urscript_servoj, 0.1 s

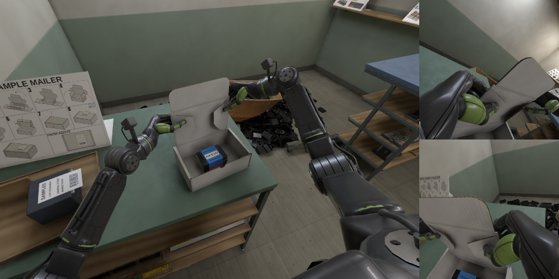R joints 46 36 -9 72 83 -78 11, 592 -259 1049, -10 76 -65, 99 15 3, 8, tips 13 38 122, 20 62 125, 4 61 124, -13 60 121, -28 61 109. L joints 35 8 -37 90 41 -31 70, 574 -104 1038, 10 -97 -20, -100 -10 -3, 2, tips 21 -40 122, 20 -57 125, 5 -57 126, -12 -59 120, -27 -56 109. Torso joints 459. Base. Head -20 45. Camera 97 -28 1430, 66 -24 -71, -34 -94 0
servoj([0.7952, 0.6199, -0.1514, 1.2545, 1.4456, -1.3675, 0.1866]) # right
rq_move(233) # right
set_thumb([0.013, 0.038, 0.122]) # right
set_index([0.020, 0.062, 0.125]) # right
set_middle([0.004, 0.061, 0.124]) # right
set_ring([-0.013, 0.060, 0.121]) # right
set_little([-0.028, 0.061, 0.109]) # right
servoj([0.6041, 0.1436, -0.6522, 1.5664, 0.7093, -0.5407, 1.2251]) # left
rq_move(250) # left
set_thumb([0.021, -0.040, 0.122]) # left
set_index([0.020, -0.057, 0.125]) # left
set_middle([0.005, -0.057, 0.126]) # left
set_ring([-0.012, -0.059, 0.120]) # left
set_little([-0.027, -0.056, 0.109]) # left
set_torso([0.459])
set_base([0.000, 0.000, 0.0000])
set_head([-0.3475, 0.7855])

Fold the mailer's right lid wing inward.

servoj([0.7991, 0.6189, -0.1533, 1.2453, 1.4447, -1.3681, 0.1804]) # right
rq_move(178) # right
set_thumb([0.015, 0.023, 0.124]) # right
set_index([0.021, 0.069, 0.125]) # right
set_middle([0.004, 0.068, 0.125]) # right
set_ring([-0.013, 0.069, 0.121]) # right
set_little([-0.028, 0.070, 0.109]) # right
servoj([0.5975, 0.1408, -0.6624, 1.5468, 0.7102, -0.5492, 1.2220]) # left
rq_move(255) # left
set_thumb([0.019, -0.067, 0.109]) # left
set_index([0.020, -0.040, 0.118]) # left
set_middle([0.005, -0.046, 0.121]) # left
set_little([-0.027, -0.055, 0.109]) # left
set_head([-0.3449, 0.7855])
